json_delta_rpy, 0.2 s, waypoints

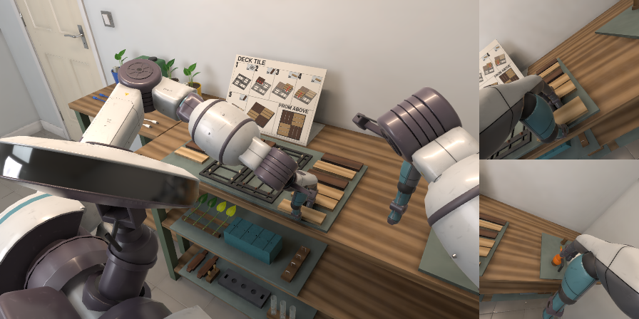R 644 -264 277, 0 0 -100, 97 -26 0, 119, tips 21 -14 152, 30 130 154, 6 130 155. L 696 39 32, 2 1 -100, -99 -16 -2, 40, tips 22 -29 153, 30 -90 155, 6 -89 155. Base. Camera 56 -382 753, 56 59 -57, 70 -72 -6

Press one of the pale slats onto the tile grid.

{"right": {"position": {"x": 0.1, "y": 0.0, "z": 0.0}, "thumb": {"thumb_x": 0.0, "thumb_y": 0.1, "thumb_z": 0.0}, "index": {"index_x": 0.0, "index_y": -0.1, "index_z": 0.0}, "middle": {"middle_x": 0.0, "middle_y": -0.1, "middle_z": 0.0}}, "left": {"position": {"x": -0.1, "y": 0.0, "z": 16.9}, "rotation": {"roll": 0.0, "pitch": 0.2, "yaw": 0.0}, "grip": 0.21, "thumb": {"thumb_x": 0.5, "thumb_y": -9.6, "thumb_z": -1.6}, "index": {"index_x": 0.0, "index_y": 7.3, "index_z": -1.0}, "middle": {"middle_x": 0.2, "middle_y": 4.4, "middle_z": -1.1}}, "base": {"forward": 0.1, "left": 0.0, "turn_left": 0.0}}
